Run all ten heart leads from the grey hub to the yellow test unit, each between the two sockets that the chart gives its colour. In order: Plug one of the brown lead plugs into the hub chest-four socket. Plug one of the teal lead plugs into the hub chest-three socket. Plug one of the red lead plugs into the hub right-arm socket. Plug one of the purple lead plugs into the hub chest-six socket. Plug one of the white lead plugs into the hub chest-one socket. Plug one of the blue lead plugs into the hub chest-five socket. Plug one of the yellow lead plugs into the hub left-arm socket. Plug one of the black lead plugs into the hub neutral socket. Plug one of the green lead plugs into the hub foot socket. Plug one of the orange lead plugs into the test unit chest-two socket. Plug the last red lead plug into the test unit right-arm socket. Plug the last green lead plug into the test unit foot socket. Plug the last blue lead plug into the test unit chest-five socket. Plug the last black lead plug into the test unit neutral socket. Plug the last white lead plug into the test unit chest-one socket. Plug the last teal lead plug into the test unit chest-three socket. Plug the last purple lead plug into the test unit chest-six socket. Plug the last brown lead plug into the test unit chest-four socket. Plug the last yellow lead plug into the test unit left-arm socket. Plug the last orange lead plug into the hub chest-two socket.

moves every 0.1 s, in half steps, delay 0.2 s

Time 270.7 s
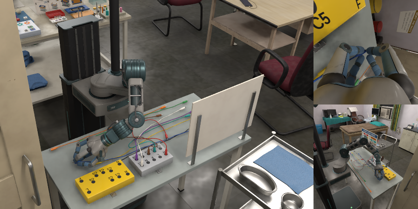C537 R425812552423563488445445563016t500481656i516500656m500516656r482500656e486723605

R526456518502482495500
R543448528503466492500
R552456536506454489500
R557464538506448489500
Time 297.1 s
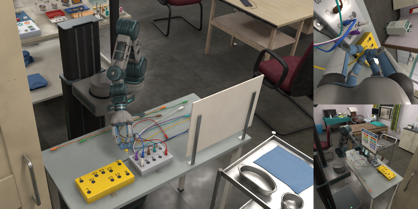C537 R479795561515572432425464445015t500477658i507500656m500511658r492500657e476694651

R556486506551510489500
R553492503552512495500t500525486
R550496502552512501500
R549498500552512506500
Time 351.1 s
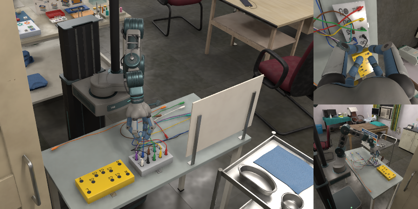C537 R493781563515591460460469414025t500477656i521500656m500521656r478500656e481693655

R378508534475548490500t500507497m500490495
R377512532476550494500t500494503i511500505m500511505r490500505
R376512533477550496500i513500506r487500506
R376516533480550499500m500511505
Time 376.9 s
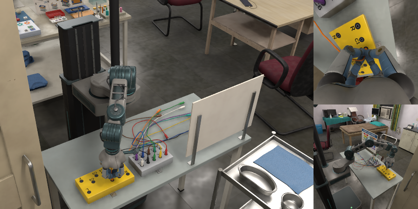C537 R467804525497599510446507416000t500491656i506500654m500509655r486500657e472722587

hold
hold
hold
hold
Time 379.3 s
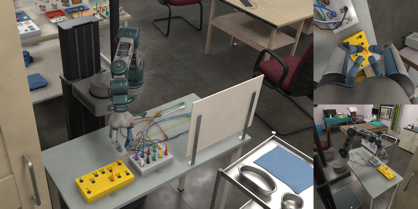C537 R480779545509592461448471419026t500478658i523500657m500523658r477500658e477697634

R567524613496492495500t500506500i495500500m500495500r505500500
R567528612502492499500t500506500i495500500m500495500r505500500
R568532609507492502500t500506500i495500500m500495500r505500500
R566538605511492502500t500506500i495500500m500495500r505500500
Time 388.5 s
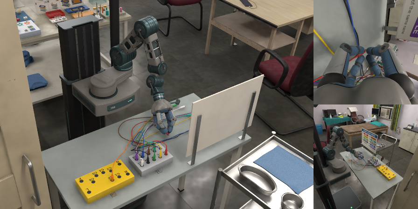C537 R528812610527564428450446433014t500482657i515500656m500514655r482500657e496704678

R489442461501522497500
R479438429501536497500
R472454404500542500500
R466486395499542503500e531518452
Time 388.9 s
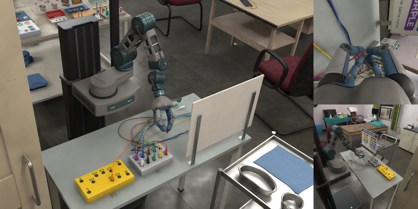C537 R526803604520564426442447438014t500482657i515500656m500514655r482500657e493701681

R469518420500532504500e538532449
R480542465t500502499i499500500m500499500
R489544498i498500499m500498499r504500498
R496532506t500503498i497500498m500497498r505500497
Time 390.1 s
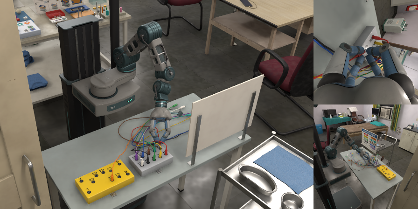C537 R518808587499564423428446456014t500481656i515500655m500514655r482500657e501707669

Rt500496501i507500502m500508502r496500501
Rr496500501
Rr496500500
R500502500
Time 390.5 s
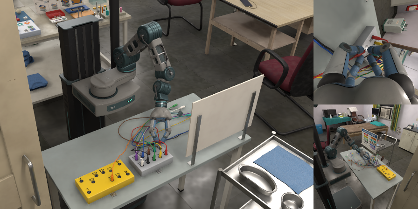C537 R518808586499564423428446456022t500479657i520500657m500520657r479500657e501707669

R499508503
R500514506t500505500i495500500m500495500r503500501
R502518510
R504518511t500500499i495500500r495500502
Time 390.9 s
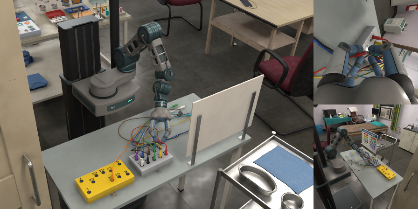C537 R518808587499564423428446456026t500477658i522500658m500522657r480500656e501707669

R504516509t500499499i495500500m500495500
Ri495500500m500495500
R504512505i499500500m500495500
Rm500495500
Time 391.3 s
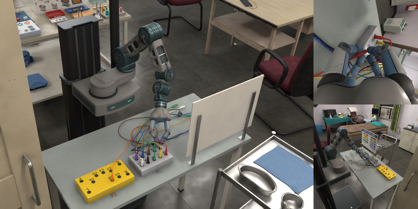C537 R518810588499564423428446456021t500476658i517500658m500516657r487500653e502708669

R503508507i501500499m500495500
R504506509m500495500
R502496510m500495500
R499482509t500503499i496500499m500497498r501500500
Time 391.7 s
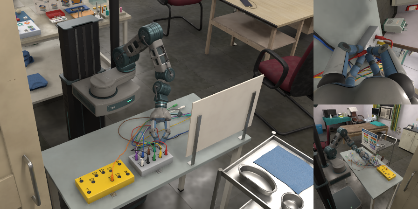C537 R518811589499564424428446456015t500477658i517500658m500510658r482500655e502708669

R498468507t500507497i490500496m500492495r509500497
R500460504t500510495i485500492m500487491r515500493
R499472503i486500493
R501490502t500509496r509500496
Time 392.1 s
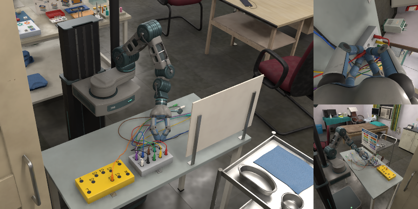C537 R518806590499564423428446456008t500479657i513500656m500507656r481500656e501706672

hold
hold
hold
hold
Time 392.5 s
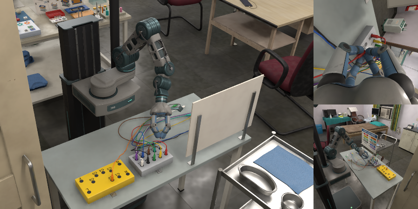C537 R518804591499564424428446456007t500480656i512500656m500506656r483500655e499704674

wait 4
Rr508499496
Rr508498496
Rr508498496
Rr508498496
Rr508498496
R504496494500498500500r508498496
R514486480500492500500r508498496
R524478467500488500500r508498496
R525476460500486500500r508497496
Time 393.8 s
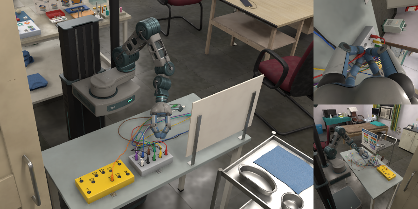C537 R519803590500564423429446455007t500480656i512500656m500506656r483500655e499704674

R520484469500488500500r508497496
R497504486500492500500r508497496
R477520500r508497496
R466528507r508497496
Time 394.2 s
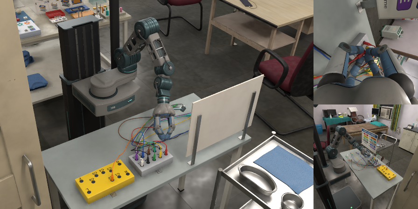C537 R524799583506564424433446449007t500480656i512500656m500506656r483500655e497702671

R472528506t501509496r508497496
R484526502t501509496r508497496
R494522500t501509496r508496496
R498516501t501509496r508496496
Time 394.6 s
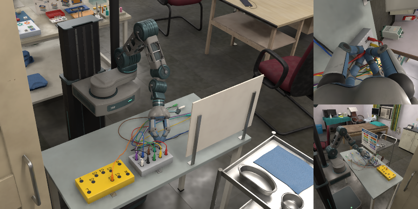C537 R518805584507564424434446448007t500480656i512500656m500506656r483500655e496703668

R500508500t500506498i493500496m500493496r505498498
R500502500t500501500i499500500m500499500r501500500
Rt500498500i502500500m500502500r498500500
Rt500497500i503500500m500503500r497500500
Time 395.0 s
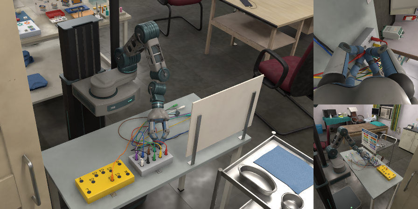C537 R518808584507564424434446448008t500479657i513500656m500506656r483500655e498705666

hold
hold
hold
Rt500498500
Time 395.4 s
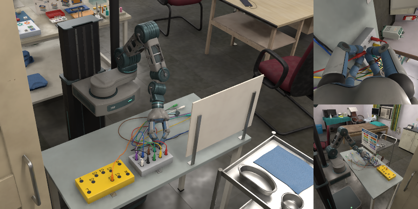C537 R517808584507564424434446448013t500477657i516500656m500509656r480500656e498705666

hold
hold
Rr501500500
Rr502500500
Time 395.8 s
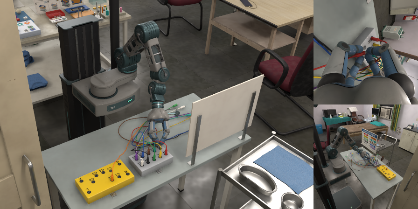C537 R517808584507564424434446448014t500477656i516500656m500509656r480500656e498705666

hold
Rt500498501
hold
Rt500495501i504500500m500504500r498500500
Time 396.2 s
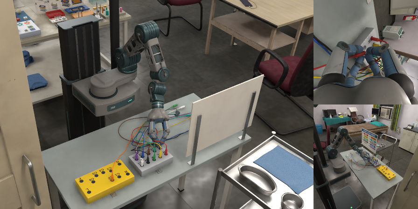C537 R517808584507564424434446448014t500477656i516500656m500509656r481500656e498705666

Rt500493501i508500501m500514501r496500501
Rt500492501i508500501m500514501r495500501
Rt500491502m500511501r496500501
Rr497500501
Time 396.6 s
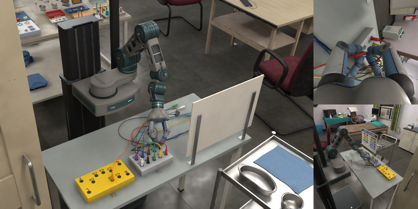C537 R517808584507564424434446448023t500475656i521500657m500517657r479500656e498705666

Rt500491503
Ri501500500m500502500
Rt500491503m500501500r499500500
Rt500500501
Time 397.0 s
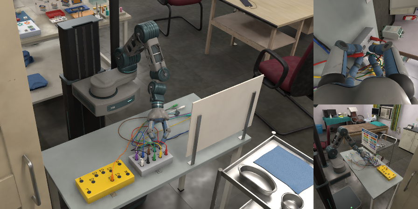C537 R517807584507564424434446449033t500473656i525500657m500524657r476500657e497705666

Rt500508499r497500501
Rt500509499
Rr496500501
R501500502t500502499i498500499m500498499r500500501
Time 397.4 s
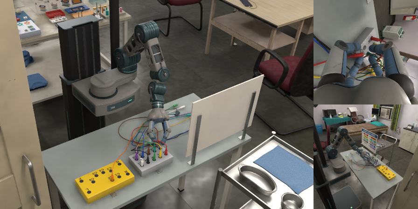C537 R517808584507564424434446448035t500471658i525500657m500525657r477500657e498705666

R499502509t500503498i494500498m500495498r504500499
R496502512
Rm500496499
R498500501t500501500
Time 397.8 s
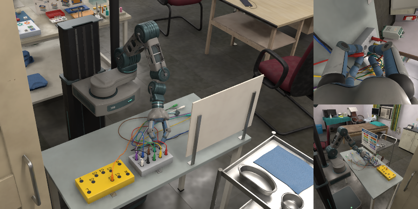C537 R517808585507564424434446448028t500476656i522500656m500523656r479500656e498705667

Rm500499500
Rt500505502i499500502m500499502r501500502
Rt500507501
Rt500498501i498500502m500498502r502500502
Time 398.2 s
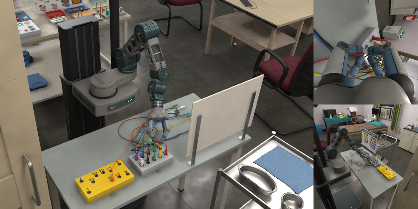C537 R517808586507564424434446448024t500477656i520500656m500520656r480500656e497705667

Ri497500500m500496500r498500500
Rt500505498i496500498m500497498r504500498
hold
hold
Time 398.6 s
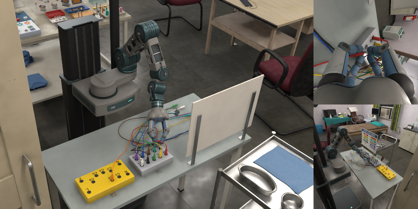C537 R517808586507564424434446448022t500476658i518500657m500517657r481500658e497705667

hold
hold
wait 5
R497494499t500506497i499500499m500498499r504500498
R499488496t500507497i497500499m500497499r506500498
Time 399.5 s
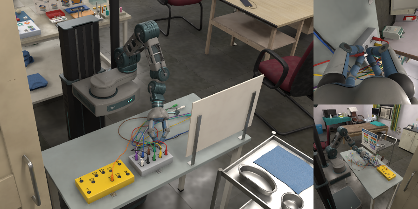C537 R517808586507565424434446448018t500479658i515500656m500516655r482500657e497705667

R500484489r506500497
R505488481t500503499i501500500m500500501r504500498
R508494476m500502501r503500499
R506502476
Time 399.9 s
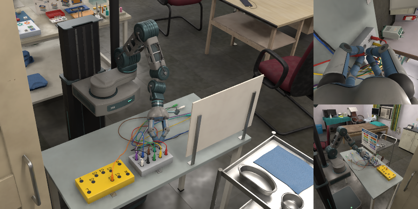C537 R517806585507564424434446448014t500481657i513500655m500514655r482500657e497704668

R502508489r504500498
R500510500
R500508506
R499506509r503500499e500508504
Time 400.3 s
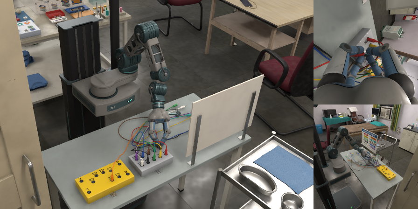C537 R518806581507564424434446448016t500480657i515500655m500516656r482500657e497704665

Rt500502499i502500501m500502500r501500499e500506504
Rt500498500i506500502m500506501r497500500
Rt500496500i508500502m500508502r495500500
Rt500496500i507500501r495500500
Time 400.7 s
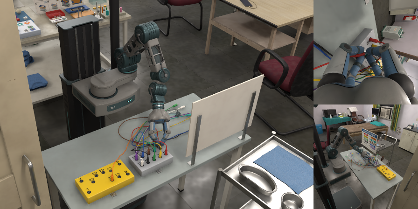C537 R518807583507564424434446448017t500480657i515500655m500516656r481500657e498705666

Rt500497500i504500501
hold
R500498500
R500496500
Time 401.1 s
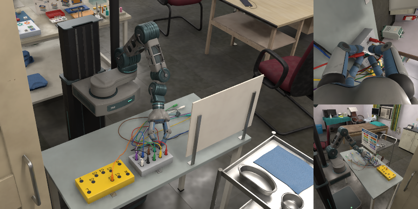C537 R518807582507564424434446448028t500476657i523500657m500523657r476500657e498705665

hold
hold
hold
R500498511
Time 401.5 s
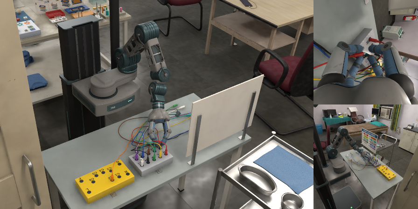C537 R518807582507564424434446448029t500476657i524500658m500524657r476500657e497705666

R500498523
R499502526
R499506520
R500514511
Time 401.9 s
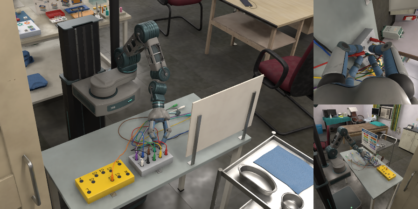C537 R518807585507564424434446448029t500476657i524500658m500524657r476500657e497704667

R500518506i499500500m500499500
R499518503t500503499i495500498m500495498r504500499
R499512503t500502500i499500500m500499500r502500500
R499506503t500503499i495500498m500495498r504500498
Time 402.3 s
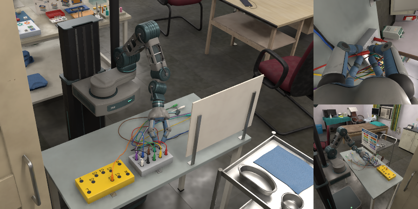C537 R518809588507564424434446448029t500475657i524500658m500524657r476500657e498706668

Rt500499501i501500501m500501501r499500501
Rt500499501i502500501m500502501r499500501
Rt500504500i497500501m500497501r502500501
Rt500505500r504500500
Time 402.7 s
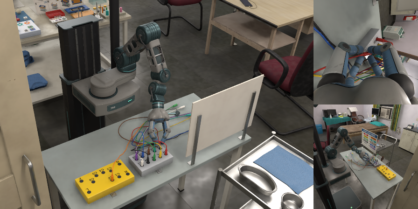C537 R518811588507564424434446448024t500477657i520500657m500521657r478500657e499707667

Rt500505500i495500500m500495500r505500500
Rt500505500i495500500m500495500r504500500
Rt500505500i495500500m500495500r504500500
Rt500501499i499500499m500499499r501500499
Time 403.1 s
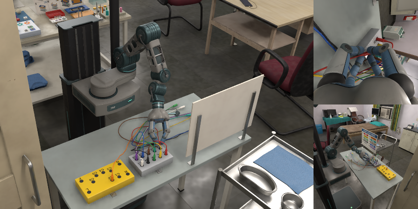C537 R518811588507564424434446448016t500482658i518500658m500518658r481500657e499707667

Rt500504498i495500497m500494497r507500497
Rt500504497i494500496m500494496r508500496
Rt500505498i493500497m500493497
Ri496500498m500495498
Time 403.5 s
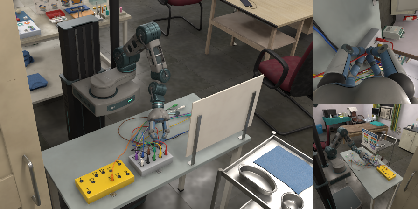C537 R518811588507564424434446448010t500484657i513500656m500514656r484500657e499707667

R501500497m500496498
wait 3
R500500500
hold
R499500503
R498498507
R499490509
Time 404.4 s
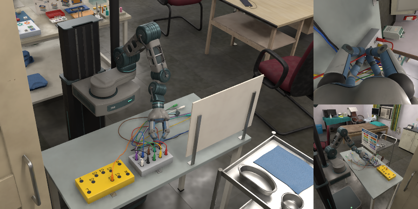C537 R518811588507564424434446448008t500485657i512500656m500513656r484500656e499707667

R499480509t500505498i495500498m500495498r506500497
R500468506t500505497i494500497m500494497r508500496
R500462504t500506497i493500497m500493497r509500496
R501472502t500507496i492500496m500491495r510500495
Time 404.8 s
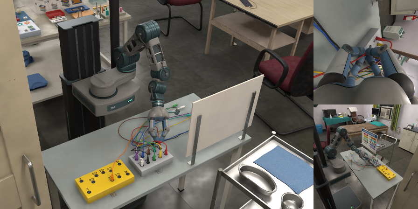C537 R518809590507564424434446448008t500486657i512500656m500513656r485500656e498705669

Ri491500495m500490495r511500495
R500498500t500508496i490499494m499489494r512500494
hold
hold
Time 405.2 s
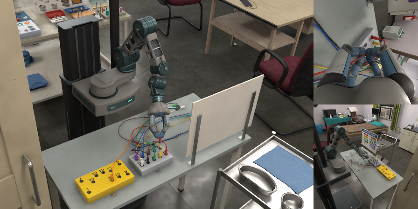C537 R518804591507564424434446448007t500486656i511500655m500512656r485500656e495702673

R490472495511506496500t500510495i487499493m499487493r515499492
R477444492524514491500t500511494i486499492m499486492r516499491
R458426480536520488500i484500491m500484490r518500490
R444428470544524487500t500512493i484500490m500483489r519500489
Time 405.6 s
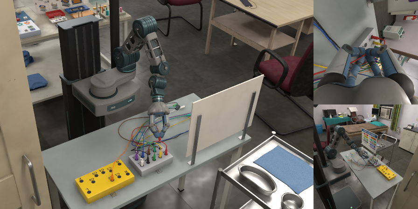C537 R517802590506566425432448448006t500486656i511500655m500511656r486500656e493700674

R439436457546528486500t500513493i483500489m500482489r520500488
R435450448549530488500i482500488m500481488r521500487
R438464438548530486500t500514492i481500488m500480488r522500487
R441474431548530486500t500515492i480500487m500479487r523500486
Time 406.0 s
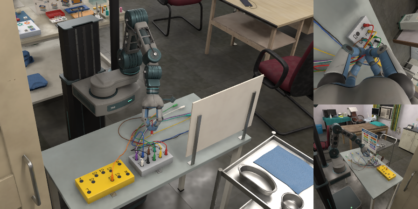C537 R507788586503584446420469449005t500487656i510500655m500511655r486500656e484693676

R446484427546530485500t500515491i479500486m500479486r524500485
R451492422545530483500t500516491i478500486m500478485r525500484e490530356
R453502417545532483500t500517490i478500485m500477484r526500483e478542343
R457510416545532483500i477500484m500476483r527500482
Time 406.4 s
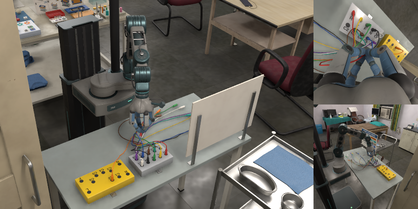C537 R495782574503597476408494461004t500487656i509500654m500510655r486500656e484694656

R464518417541528484500t500518489i476500483m500475482r528500481
R470524422537524486500i475500482m500474481r529500480
R475532424531522486500t500519488i474500481m500473481r529500479
R478546421527518487500t500520487i473500480m500473480r530500478
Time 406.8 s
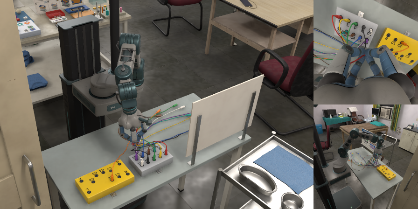C537 R487784558512599505402513483004t500487656i509500654m500510655r486500656e478703624

R484558418524516489500i473500479m500472479r531500477
R490562435516512492500
R497558458
R503540480
